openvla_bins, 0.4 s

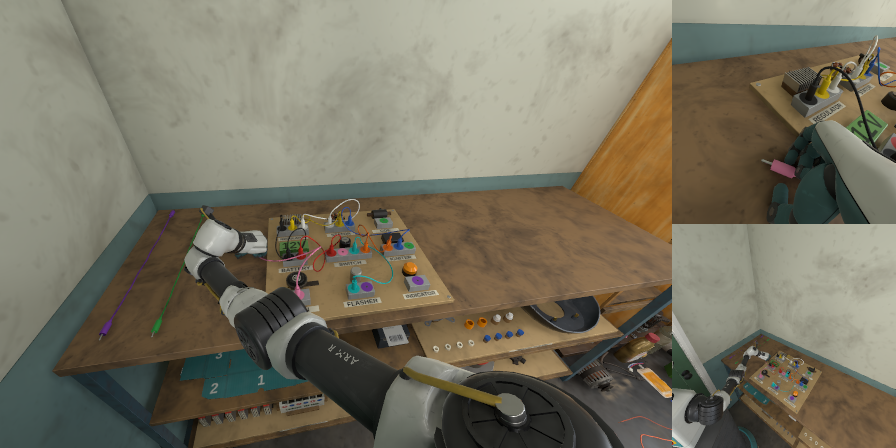R -277 92 825, -29 57 77, 75 -37 55, 12, tips 17 28 107, 17 66 108, 6 43 74, -10 40 66, -21 39 60. Base. Head -41 34. Camera 561, 4 -80 -60

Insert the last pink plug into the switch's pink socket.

127 131 130 128 128 128 32 128 128 128 128 128 128 128 128 128 128 128 128 128 128 128 128 128 128 128 128
